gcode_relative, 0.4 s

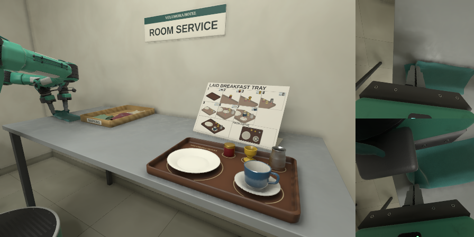R 492 237 42, 17 -5 -98, 0 -100 5, 2. L 584 235 42, -6 -6 -100, 0 -100 6, 2. Base. Camera -174 -1210 335, 83 49 -25, 51 -86 0

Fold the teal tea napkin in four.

T1 G91 G1 X-1.6 Y-18.7 Z19.9 A2.0 B-0.3 C-1.4 S0.0
T2 G91 G1 X-0.5 Y-18.6 Z19.2 A2.4 B-0.2 C-1.4 S4.3
